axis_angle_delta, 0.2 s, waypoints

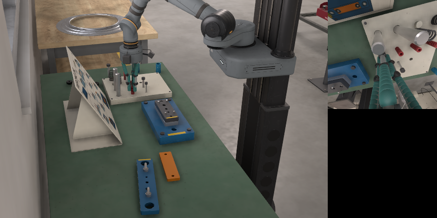R 479 -161 56, 0 1 -100, 57 -82 -1, 15. Base. Camera 685 1518 879, -18 -86 -48, -98 20 1

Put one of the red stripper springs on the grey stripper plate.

position: 0.0 0.0 1.9; rotation: -0.92 0.40 0.01 0.5; gripper: 1.0
base: 0.0 0.0 0.0
